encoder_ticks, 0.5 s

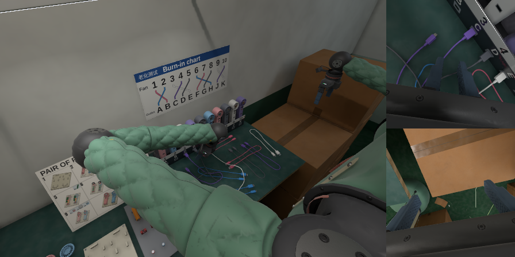R joints -34 63 42 118 72 -104 9, 462 -700 245, 0 0 -100, 0 -100 0, 110. L joints 83 22 -114 111 -127 88 -41, 666 9 80, 36 30 -88, 65 -76 1, 25. Torso joints 795. Base. Camera 122 372 842, 64 -40 -66, -57 -82 -5
1656,2768,2531,3391,2872,865,2151,110,2992,2295,750,3309,605,3047,1580,25,795,0,0,2048

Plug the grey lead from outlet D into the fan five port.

1656,2768,2531,3391,2872,865,2151,110,2937,2373,806,3335,715,3173,1891,22,795,0,0,2048
